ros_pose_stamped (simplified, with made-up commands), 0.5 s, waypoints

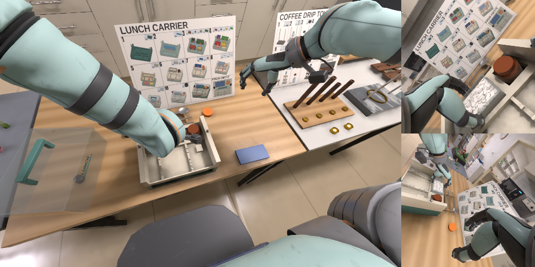R 449 -284 212, 0 0 -100, 67 74 0, 49, tips 12 8 104, 18 70 105, 3 70 105. L 432 -4 89, 1 9 -100, -100 -1 -1, 51, tips 13 -7 105, 18 -70 106, 3 -71 106. Base. Camera 179 -25 510, 47 -19 -86, -28 -96 6
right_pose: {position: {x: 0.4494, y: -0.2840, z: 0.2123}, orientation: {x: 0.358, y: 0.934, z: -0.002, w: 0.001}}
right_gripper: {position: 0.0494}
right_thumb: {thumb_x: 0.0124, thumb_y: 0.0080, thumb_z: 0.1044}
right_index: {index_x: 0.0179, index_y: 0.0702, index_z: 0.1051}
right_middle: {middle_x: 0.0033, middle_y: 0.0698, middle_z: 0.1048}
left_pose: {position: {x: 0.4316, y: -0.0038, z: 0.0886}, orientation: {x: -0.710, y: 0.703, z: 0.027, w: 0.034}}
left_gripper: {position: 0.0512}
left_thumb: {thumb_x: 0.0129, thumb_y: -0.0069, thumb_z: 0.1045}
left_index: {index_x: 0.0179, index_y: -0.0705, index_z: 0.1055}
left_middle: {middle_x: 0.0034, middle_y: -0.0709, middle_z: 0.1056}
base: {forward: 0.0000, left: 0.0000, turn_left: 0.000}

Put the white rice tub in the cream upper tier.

right_pose: {position: {x: 0.4497, y: -0.2840, z: 0.2121}, orientation: {x: 0.358, y: 0.934, z: -0.002, w: 0.000}}
right_gripper: {position: 0.0498}
right_index: {index_x: 0.0178, index_y: 0.0695, index_z: 0.1051}
right_middle: {middle_x: 0.0034, middle_y: 0.0692, middle_z: 0.1049}
left_pose: {position: {x: 0.4322, y: -0.0036, z: 0.0893}, orientation: {x: -0.710, y: 0.703, z: 0.028, w: 0.034}}
left_gripper: {position: 0.0597}
left_thumb: {thumb_x: 0.0130, thumb_y: -0.0022, thumb_z: 0.1044}
left_index: {index_x: 0.0180, index_y: -0.0751, index_z: 0.1054}
left_middle: {middle_x: 0.0034, middle_y: -0.0752, middle_z: 0.1055}
base: {forward: 0.0000, left: -0.0001, turn_left: 0.000}
